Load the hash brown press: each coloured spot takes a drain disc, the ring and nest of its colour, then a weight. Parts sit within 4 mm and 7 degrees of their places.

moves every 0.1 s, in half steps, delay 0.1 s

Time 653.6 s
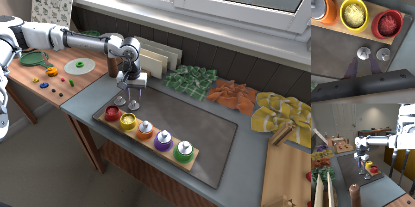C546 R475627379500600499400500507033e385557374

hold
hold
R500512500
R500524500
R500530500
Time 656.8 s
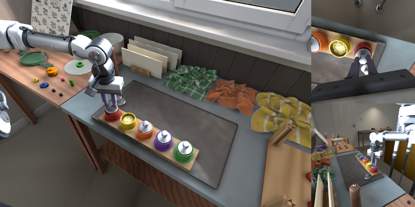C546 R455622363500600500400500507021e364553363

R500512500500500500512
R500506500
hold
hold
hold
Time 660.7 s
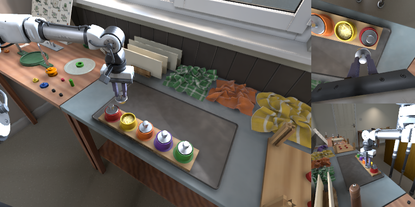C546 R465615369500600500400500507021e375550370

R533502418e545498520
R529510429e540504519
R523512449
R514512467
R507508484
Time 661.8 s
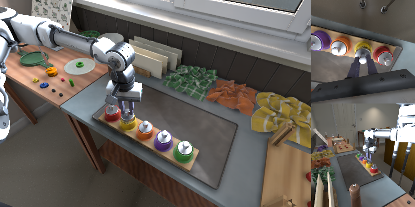C546 R472619353500600500400500507021e384552374

R500520502
R500516502
R500512500500500500512
hold
hold
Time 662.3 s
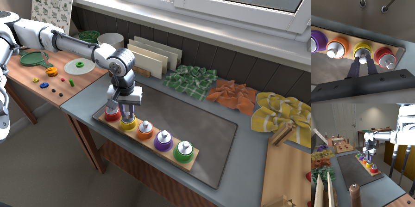C546 R472623353500600500400500507021e384554374

hold
hold
hold
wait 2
R502476491500504500500
R504452479500510500500
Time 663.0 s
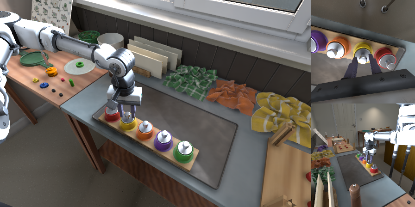C546 R472623353500600500400500507033e384554374

R509438462500518500500e519464505
R514438444500522500540
R516440436500524500540
R515444438500524500540
R511454453500520500539
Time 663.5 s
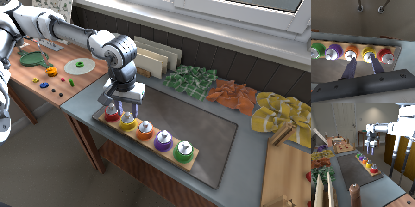C546 R476606338500600500404500526056e393545376

R507464470500514500500
R506480487
R501492496
hold
hold
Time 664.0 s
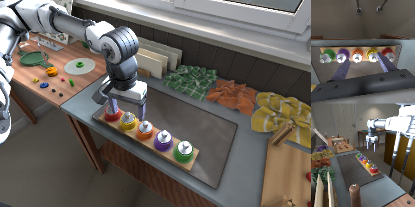C546 R477601334500600500405500532080e396543377

hold
hold
hold
hold
hold
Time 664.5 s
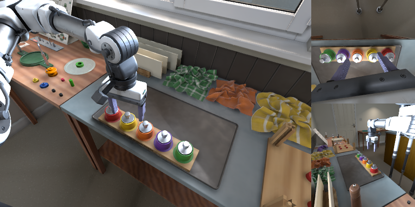C546 R476601334500600500405500532080e396543377

hold
hold
hold
hold
hold
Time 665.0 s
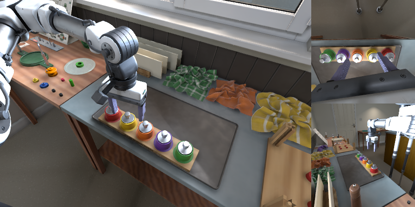C546 R476601334500600500405500532080e396543377

done
